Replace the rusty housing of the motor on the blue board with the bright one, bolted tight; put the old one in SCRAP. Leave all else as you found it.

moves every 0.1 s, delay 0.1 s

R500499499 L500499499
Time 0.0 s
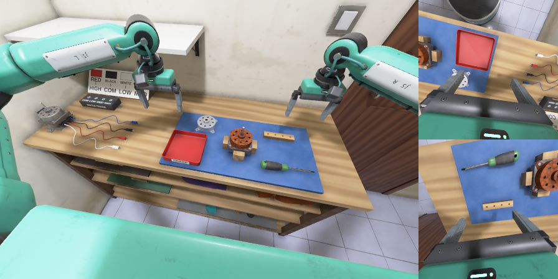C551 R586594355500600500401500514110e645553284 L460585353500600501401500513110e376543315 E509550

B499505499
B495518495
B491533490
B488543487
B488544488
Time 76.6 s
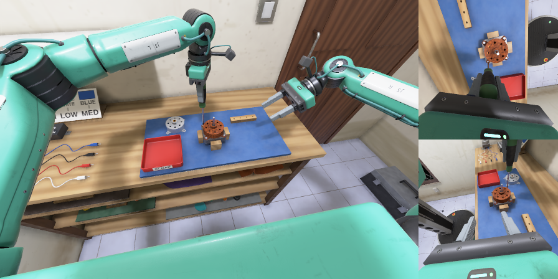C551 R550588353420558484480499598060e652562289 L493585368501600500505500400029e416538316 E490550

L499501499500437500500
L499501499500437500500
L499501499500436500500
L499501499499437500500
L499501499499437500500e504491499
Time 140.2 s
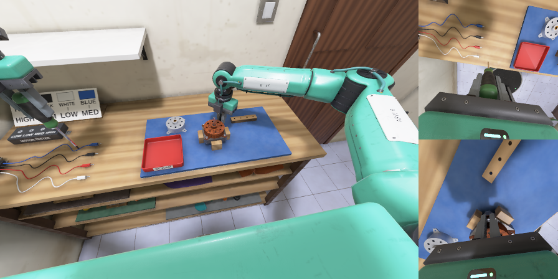C551 R513619373500600500583500445008e599557338 L396565319500600500598500518029e346541247 E490550

R501474499
R501471499
R506475502500497500500
R517484507500491500500
R528494514500485500500e515495493
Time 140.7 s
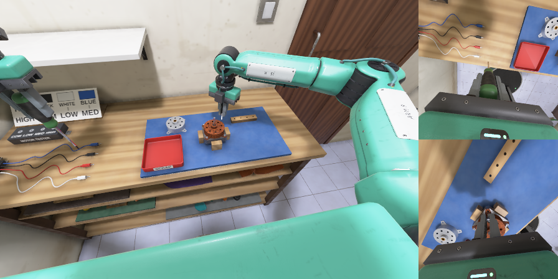C551 R516607375500600500586500450008e602552337 L396565319500600500598500518029e346541247 E490550

R537501518500481500500
R541506520500478500500
R543511520500477500500
R544515521500477500500
R544516521501477500500
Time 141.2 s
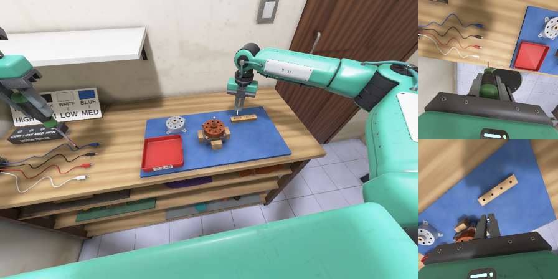C551 R536611386500600499599500485008e612554332 L396564319500600500598500518029e346541247 E490550

R541515520501477500500 L501499499
R537515518500479500500
R529513514500484499500
R520510509501489499500
R510506504501494500500
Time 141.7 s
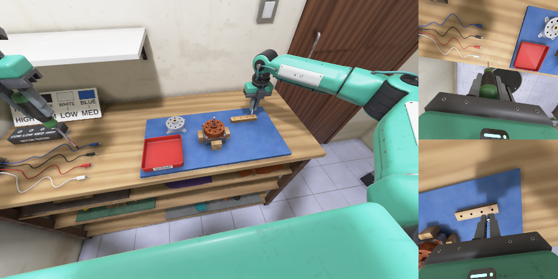C551 R552619395500600500598500518008e618557328 L396564319499600500598500518029e346541247 E490550

R504502501
hold
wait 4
R499499499
hold
hold
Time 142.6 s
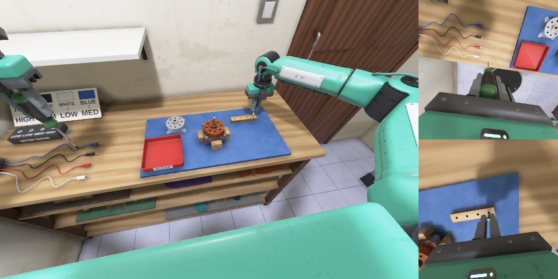C551 R553619395500600500598500520008e618558328 L396564319499600500598500518029e346541247 E490550

hold
R502502498
R502505497
R502506498
R501506499
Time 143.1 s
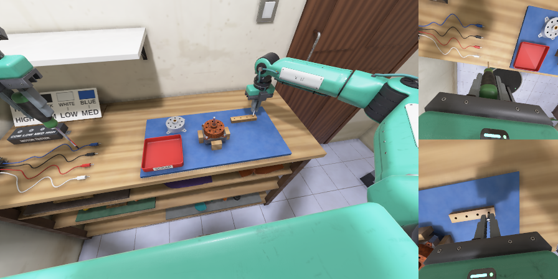C551 R553621395500600500598500520008e619559328 L396564319499600500598500518029e346541247 E490550

R501506499
R500508499
R500510499
R501511499
R501506499
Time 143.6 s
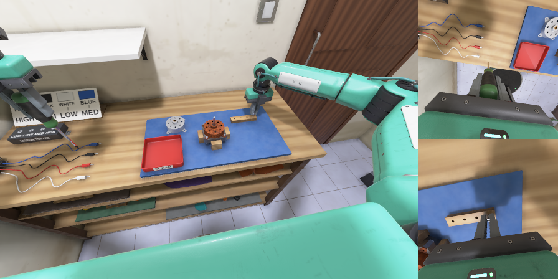C551 R553626395500600500598500519008e618561328 L396564319499600500598500518029e346541247 E490550

hold
R500499499
hold
R500499499500499500510
R500499499500499500507
R500499499500500500500
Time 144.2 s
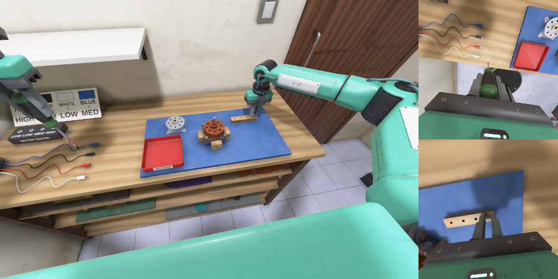C551 R553627395500600500598500520015e618561328 L396564319499600500598500518029e346541247 E490550

hold
hold
R500494499
R500488499
R501481500e499489501
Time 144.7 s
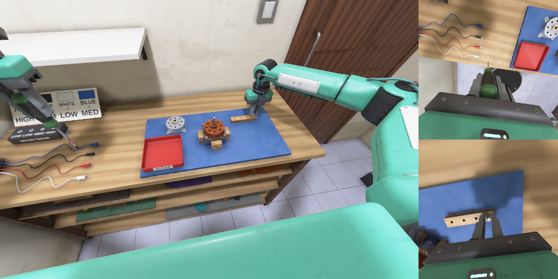C551 R553625395500600500598500520015e618560328 L396564319499600500598500518029e346541247 E490550

R499477499500499500500
R487480495500495500500
R473486490500490500500
R460488486500486500500
R452486483500483500500
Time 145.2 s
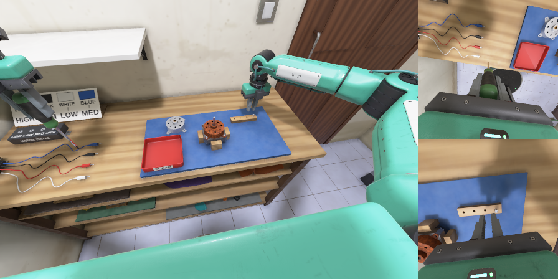C551 R544616392500600500595500532015e614556331 L396564319499600500598501518029e346541247 E490550

R448485481500482500500
R447485481500481500500
R448486482500481500500
R448488482500481500500
R448492481500481501500e464495514
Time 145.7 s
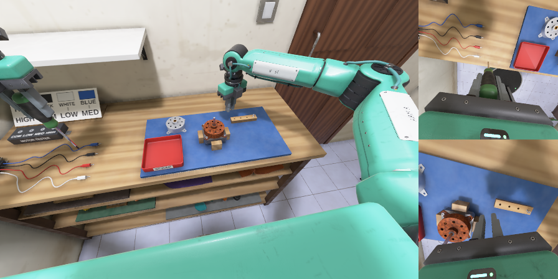C551 R517609382501600500579499562015e599554338 L396565319499600500598500518029e346541247 E490550

R448496479499481501500
R453501478500483500500
R460506478500485500500
R473509482500488501500
R485508487500492501500
